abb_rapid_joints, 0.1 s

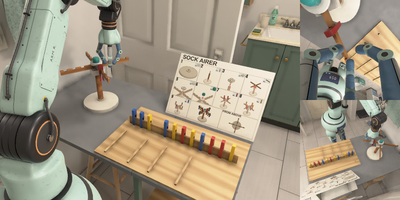R joints 7 30 80 4 69 95, 550 -50 1092, -5 6 -100, -24 -97 -5, 27, tips 0 -22 146, 18 10 146, -19 11 146. Torso joints 315. Base. Camera -402 -338 1540, 83 10 -55, 12 -99 0
MoveAbsJ [6.7,30.0,79.6,3.9,68.8,95.3], vmax, fine, tool0;
g_MoveTo 27.1;
Set_thumb [0.0,-22.2,146.4];
Set_index [17.6,10.3,146.0];
Set_middle [-18.8,11.4,146.4];
Set_torso [314.6];
Set_base [0.0,0.0,0.0];

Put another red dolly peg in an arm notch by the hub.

MoveAbsJ [12.6,27.8,87.7,4.0,62.8,76.3], vmax, fine, tool0;
g_MoveTo 27.0;
Set_thumb [0.0,-22.2,146.3];
Set_index [18.2,10.6,146.0];
Set_middle [-18.8,11.0,146.6];
Set_base [0.0,-0.1,0.0];
